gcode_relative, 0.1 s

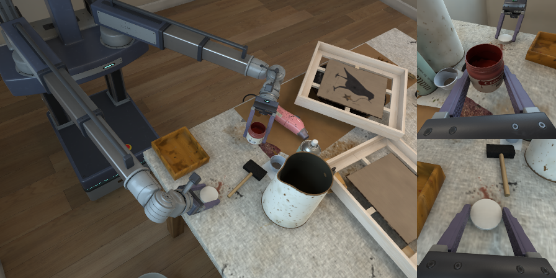R 859 97 16, -7 74 -67, 100 9 0, 59. L 792 331 79, 52 -75 -41, -82 -57 0, 56. Camera 1154 -192 873, -45 39 -81, 57 82 8

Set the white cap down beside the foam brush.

T1 G91 G1 X0.0 Y0.0 Z0.0 A0.0 B0.0 C0.0 S70.0
T2 G91 G1 X-3.6 Y-6.3 Z0.0 A0.1 B0.8 C0.5 S45.7
